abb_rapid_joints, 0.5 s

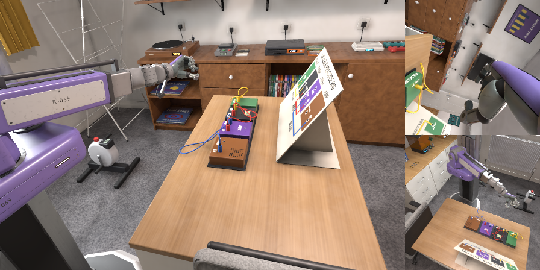R joints -79 81 59 76 14 -148, 272 716 209, 85 46 -24, -44 89 16, 23, tips 16 19 106, 16 78 105, 6 36 87, -8 31 78, -19 32 70. Torso joints 660. Base. Camera 743 -186 550, -40 74 -54, 90 42 -9
MoveAbsJ [-78.8,80.9,58.9,75.7,14.2,-148.3], vmax, fine, tool0;
g_MoveTo 23.3;
Set_thumb [16.2,18.7,106.1];
Set_index [16.3,77.9,105.3];
Set_middle [6.1,36.0,86.5];
Set_ring [-8.4,30.9,77.8];
Set_little [-18.5,32.4,70.1];
Set_torso [659.6];
Set_base [0.0,0.0,0.0];

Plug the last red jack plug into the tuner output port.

Stop;
